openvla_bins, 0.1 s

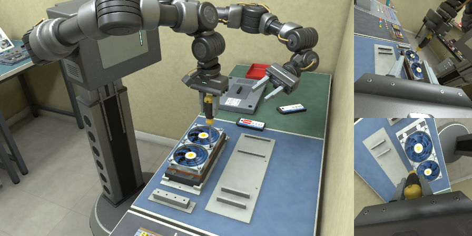R 104 -26 943, 7 84 53, -79 -28 55, 33. L 281 -82 984, -80 55 -25, -59 -62 52, 46. Base. Camera 717, -7 -84 -54

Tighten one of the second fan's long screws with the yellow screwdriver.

128 128 128 131 164 151 1 128 128 128 128 128 128 108 128 128 128
